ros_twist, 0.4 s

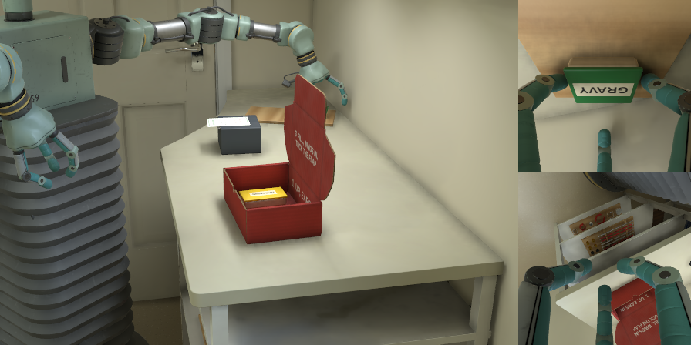R 428 -215 169, -1 42 -91, -3 90 42, 35, tips 0 -26 146, 22 13 146, -22 12 146. L 324 842 38, 34 19 -92, -83 52 -20, 96, tips 0 56 147, 48 -28 146, -49 -28 146. Base. Camera 1481 -909 641, -59 72 -37, 78 63 0

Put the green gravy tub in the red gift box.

right_twist: {linear: {x: 0.000, y: 0.000, z: 0.000}, angular: {x: 0.00, y: 0.00, z: 0.00}}
right_gripper: {position: 0.035}
right_thumb: {thumb_x: 0.000, thumb_y: 0.000, thumb_z: 0.000}
right_index: {index_x: 0.000, index_y: 0.000, index_z: 0.000}
right_middle: {middle_x: 0.000, middle_y: 0.000, middle_z: 0.000}
left_twist: {linear: {x: 0.002, y: -0.004, z: 0.003}, angular: {x: 0.00, y: 0.00, z: 0.00}}
left_gripper: {position: 0.096}
left_thumb: {thumb_x: 0.000, thumb_y: 0.000, thumb_z: 0.000}
left_index: {index_x: 0.000, index_y: 0.000, index_z: 0.000}
left_middle: {middle_x: 0.000, middle_y: 0.000, middle_z: 0.000}
cmd_vel: {linear: {x: 0.000, y: 0.000}, angular: {z: 0.000}}
